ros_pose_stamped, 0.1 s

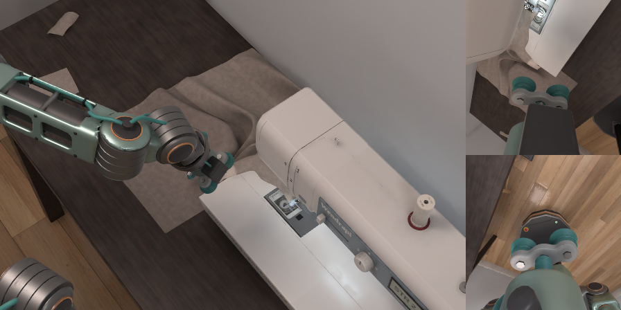R 530 -117 379, 0 0 -100, 0 -100 0, 40. L 666 262 243, 30 25 -92, -49 -79 -38, 40. Camera 804 -413 1365, -9 54 -84, 99 13 -2
right_pose: {position: {x: 0.5297, y: -0.1173, z: 0.3787}, orientation: {x: -1.000, y: 0.000, z: 0.000, w: 0.000}}
right_gripper: {position: 0.0400}
left_pose: {position: {x: 0.6665, y: 0.2617, z: 0.2435}, orientation: {x: -0.939, y: 0.279, z: -0.112, w: 0.169}}
left_gripper: {position: 0.0400}

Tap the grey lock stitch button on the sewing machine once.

right_pose: {position: {x: 0.5296, y: -0.1172, z: 0.3788}, orientation: {x: -1.000, y: 0.000, z: 0.000, w: 0.001}}
left_pose: {position: {x: 0.7038, y: 0.2328, z: 0.2203}, orientation: {x: -0.909, y: 0.334, z: -0.125, w: 0.214}}
